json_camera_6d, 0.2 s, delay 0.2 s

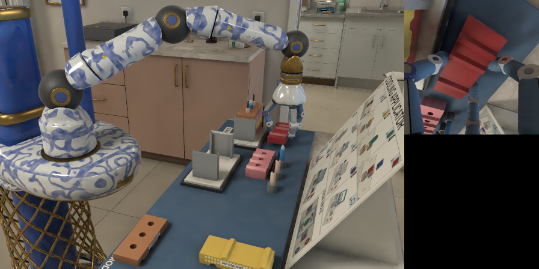R 245 -10 1075, 0 91 42, 90 18 -39, 53, tips 0 -43 147, 25 18 145, -24 18 145. Base. Camera 473, 0 -91 -41
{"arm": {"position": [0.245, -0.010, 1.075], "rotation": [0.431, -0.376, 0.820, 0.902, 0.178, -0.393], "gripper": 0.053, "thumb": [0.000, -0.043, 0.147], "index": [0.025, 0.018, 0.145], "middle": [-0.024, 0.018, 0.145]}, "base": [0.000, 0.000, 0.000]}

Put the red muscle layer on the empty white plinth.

{"arm": {"position": [0.237, -0.076, 1.039], "rotation": [0.535, -0.353, 0.767, 0.845, 0.219, -0.488], "gripper": 0.039, "thumb": [0.000, -0.029, 0.144], "index": [0.025, 0.008, 0.144], "middle": [-0.023, 0.006, 0.143]}, "base": [0.000, 0.000, 0.000]}
